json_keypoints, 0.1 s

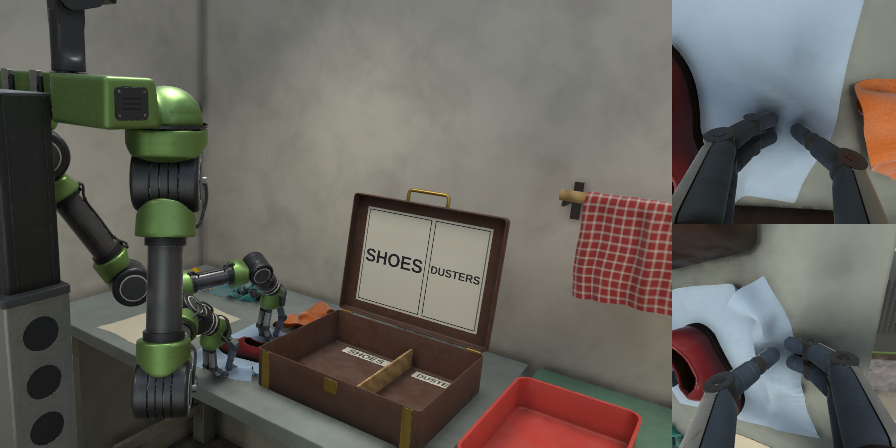R 389 -54 798, 29 0 -96, -96 1 -29, 5, tips 0 -13 145, 12 9 145, -12 9 145. L 635 -1 797, 1 0 -100, 100 0 1, 13, tips 0 16 146, 12 -14 147, -12 -14 147. Base. Camera -603 -1075 1532, 80 56 -23, 58 -81 5
{"right": {"points": [354.1, -54.3, 912.6, 400.7, -54.5, 801.3, 376.9, -54.4, 794.1], "thumb": [0.0, -13.0, 145.1], "index": [11.5, 8.7, 145.4], "middle": [-11.5, 9.0, 145.3]}, "left": {"points": [634.8, -0.6, 917.5, 652.0, -1.0, 797.5, 618.9, -1.1, 797.4], "thumb": [0.0, 15.9, 145.6], "index": [11.5, -14.2, 146.7], "middle": [-11.5, -14.3, 146.7]}, "base": [0.0, 0.0, 0.000]}

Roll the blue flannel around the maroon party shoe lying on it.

{"right": {"points": [346.0, -54.0, 909.1, 395.4, -54.3, 798.7, 365.3, -54.2, 789.7], "thumb": [0.0, -15.0, 145.1], "index": [11.5, 14.7, 146.4], "middle": [-11.5, 15.0, 146.3]}, "left": {"points": [634.8, 0.0, 912.9, 653.3, -0.5, 792.9, 616.4, -0.5, 792.9], "thumb": [0.0, 19.1, 146.7], "index": [11.5, -14.9, 147.0], "middle": [-11.5, -14.2, 147.0]}}
